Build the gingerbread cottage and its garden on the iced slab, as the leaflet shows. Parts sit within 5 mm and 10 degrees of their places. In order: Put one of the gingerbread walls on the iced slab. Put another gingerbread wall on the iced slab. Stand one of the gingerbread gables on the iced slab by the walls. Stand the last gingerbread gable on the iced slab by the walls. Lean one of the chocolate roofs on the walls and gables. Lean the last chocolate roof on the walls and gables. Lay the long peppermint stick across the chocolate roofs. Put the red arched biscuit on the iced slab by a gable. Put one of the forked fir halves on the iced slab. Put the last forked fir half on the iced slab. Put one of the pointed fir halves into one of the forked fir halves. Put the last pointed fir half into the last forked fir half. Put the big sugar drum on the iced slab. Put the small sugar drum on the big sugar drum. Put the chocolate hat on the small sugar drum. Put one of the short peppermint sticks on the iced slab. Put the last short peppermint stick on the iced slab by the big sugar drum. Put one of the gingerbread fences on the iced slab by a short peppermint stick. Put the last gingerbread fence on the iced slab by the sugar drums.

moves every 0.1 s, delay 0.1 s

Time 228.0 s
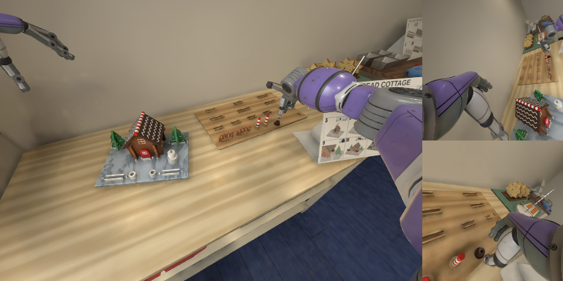C546 R582606403500600500558500582038t515520624i524574625m506573625r490540566e586543311 L404533340511597524461526412096t515512623i521394624m504394625r487393622e394535249

hold
hold
hold
R499508500500499500500e498500501
R499517501e494503503
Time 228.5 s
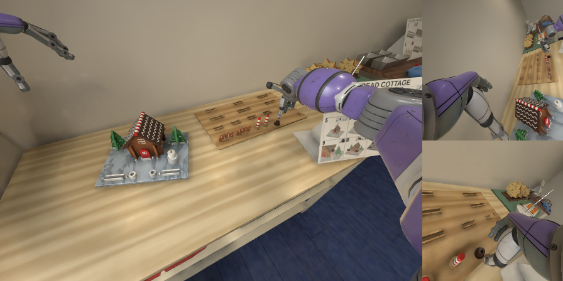C546 R582607403500600500557500582038t515520624i524574625m506573625r490540566e586543311 L404533340511597524461526412096t515512623i521394624m504394625r487393622e394535249

R499524501
R499526500t500503500i500497500m500497500
R500522500t501503500i500498500m500498500
R500515500t501507499i500496499m500497499r500500498
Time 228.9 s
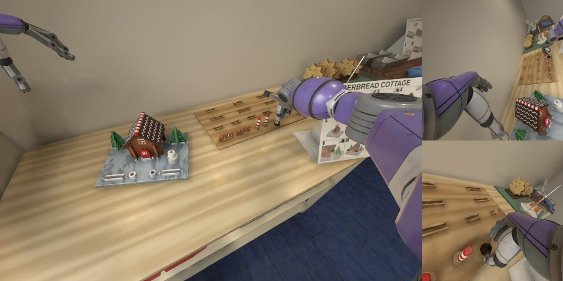C546 R581617403500600500557500582036t515521624i524572625m506572625r490540566e583546312 L404533341511597524461526412096t515512623i521394624m504394625r487393622e394535249

R500507500t501500500i500499500m500499500r500499500
Rt500503500i500498500m500498500r500500499
Rt500500501r500500501
Rt500502500
Rt500507499i500496500m500496499r500500498
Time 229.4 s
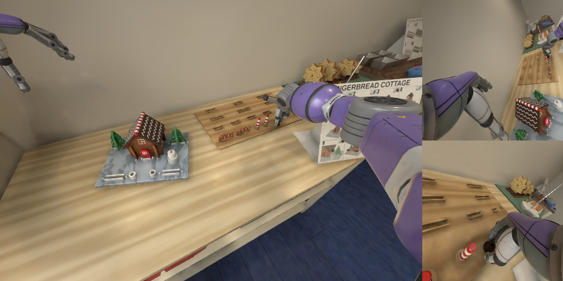C546 R581620403500600500557500582029t515525624i524569625m506569625r490540566e581548312 L404533341511597524461526412096t515512623i521394624m504394625r487393622e394535249

Rt500504500i500496500m500495500r500500501
Rt499504500i500495500r500500501
Rt499502500i500495500m500496500
Rt500503500i500495500m500495500
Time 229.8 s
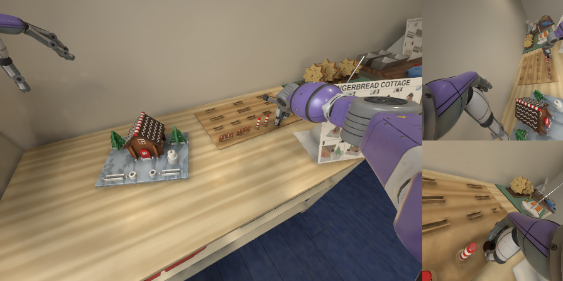C546 R581619403500600500557500582020t515530624i524565625m506565625r490540566e581548312 L404533341511597524461526412096t515512623i521394624m504394625r487393622e394535249

Rt500503500i500495500
Rt500503500i500495500m500496500
Rt500499500i500495500m500495500
Rt500501500i500499500m501500500
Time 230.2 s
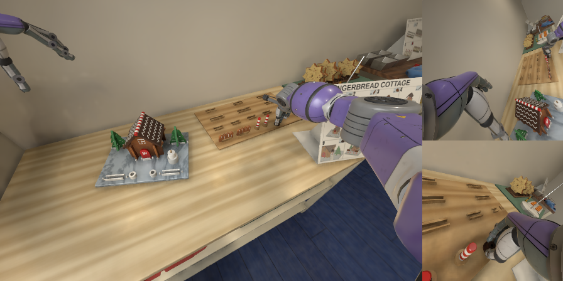C546 R581619403500600500557500582013t515531624i524560626m506560625r490540566e581548312 L404533341511597524461526412096t515512623i521394624m504394625r487393622e394535249

Rt501506499i499498499m500499499r500500499
Rt501512497i499497498m500498498r500500497
R500499500t501513496i499495498m500495498
R500490500m500495498r500500497
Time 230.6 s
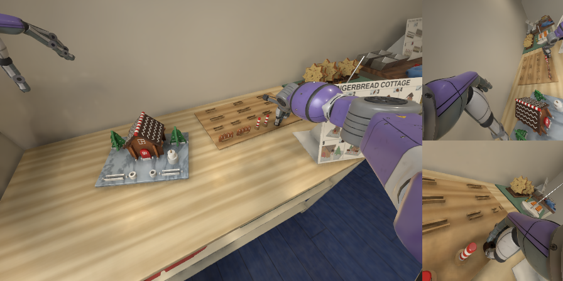C546 R581619403500600500557500582012t515532624i524559626m506560625r490540565e581548312 L404533341511597524461526412096t515512623i521394624m504394625r487393622e394535249

R499478500500499500500i499493498m500494498r500500497
R495466497500496500500t501510497r500500497
R489459494500493500500r500500497
R480462490500488500500
